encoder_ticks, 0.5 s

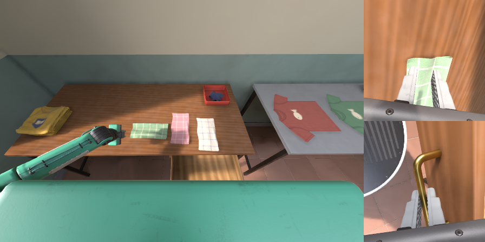R joints 14 37 -114 114 -29 -86 24, 123 -148 694, 48 -1 -88, 88 1 48, 10. L joints 10 62 -40 116 27 -57 -38, 506 366 865, 53 0 -85, 85 0 53, 22. Torso joints 757. Base. Head 0 54. Camera 126 1 1538, 58 0 -81, 0 -100 0
2204,2469,746,3342,1724,1066,2322,10,2156,2758,1590,3372,2355,1401,1616,22,757,0,0,2048,2048,2666

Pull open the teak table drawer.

2193,2465,732,3339,1726,1069,2344,5,2156,2759,1590,3373,2356,1401,1617,22,757,0,0,2048,2048,2667
